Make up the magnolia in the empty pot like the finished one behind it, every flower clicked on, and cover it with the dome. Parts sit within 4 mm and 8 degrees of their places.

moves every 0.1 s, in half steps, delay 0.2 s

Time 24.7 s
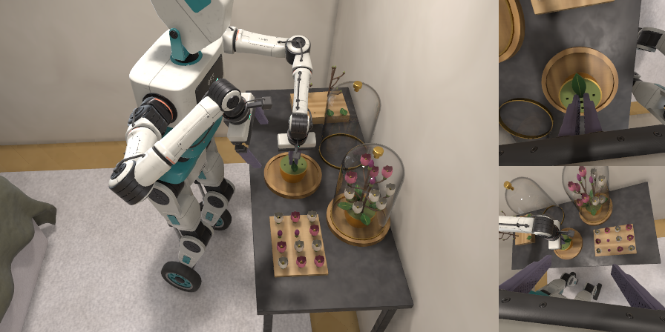C549 R507725467533590527484534407128e429698411 L539807523501597525400501496008e542722578

L509498492
L506500495499498502500
hold
hold
hold
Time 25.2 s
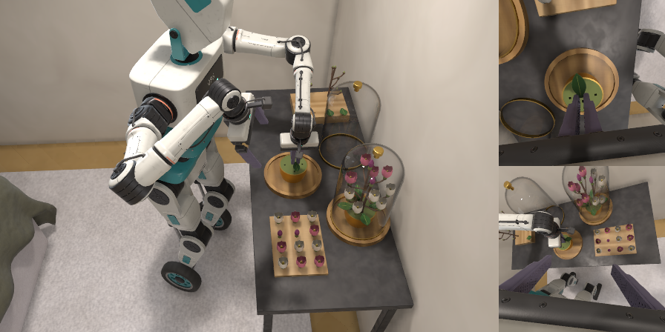C549 R507725467533590527484534407128e429698411 L540805521499597524400500496008e541721578

L500502500
L499506502
L499508502
L500510503
L502510501
L500510500
L498512499500502500500
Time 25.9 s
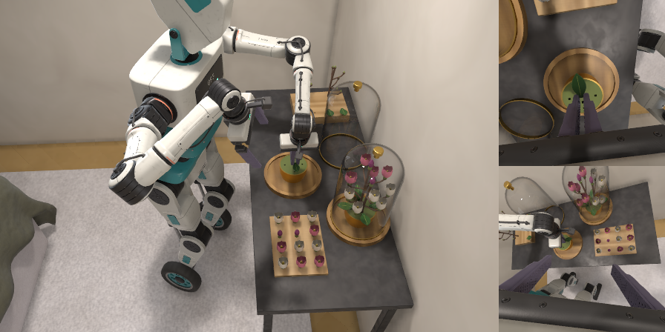C549 R507725467533590527484534407128e429698411 L540807522499597524400500496008e541722578

L500512500
L500512500
L500512500
L500510500
L500510500
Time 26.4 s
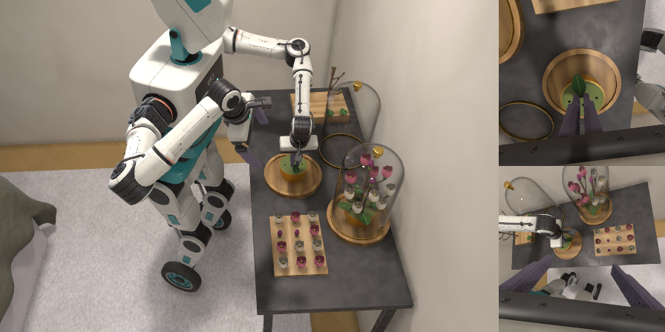C549 R507725467533590527484534407128e429698411 L540810522500597525400500496008e541724577

L500512500
L500512500
L500510500
L500510500
L500512500
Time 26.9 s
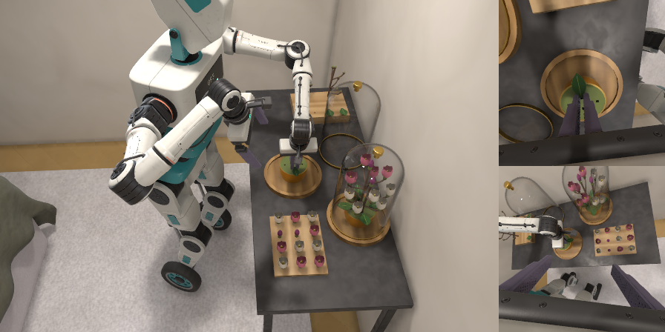C549 R507725467533590527484534407128e429698411 L540813522500597524400500496008e541726577

L500510500
hold
hold
L500502500500500500514
L502500501
